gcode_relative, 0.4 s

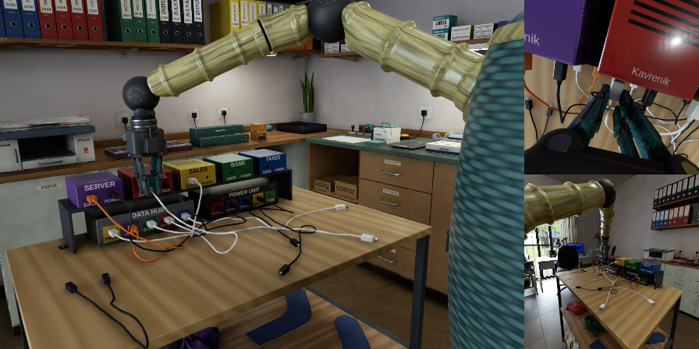R 911 -94 146, 0 0 -100, -34 -94 0, 17. Base. Camera 132 565 398, 54 -81 -23, -84 -55 -2

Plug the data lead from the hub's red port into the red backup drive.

G91 G1 X4.0 Y-0.7 Z0.5 A0.0 B0.0 C0.0 S0.0
